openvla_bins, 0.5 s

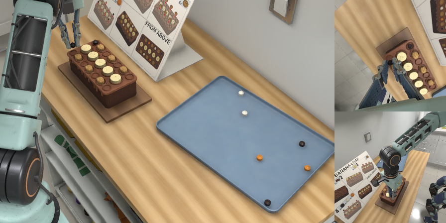R -285 -213 1498, 0 70 72, 95 -23 22, 15. Base. Camera 1066, 0 -69 -72

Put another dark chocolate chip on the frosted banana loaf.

127 130 132 129 127 127 22 128 128 128
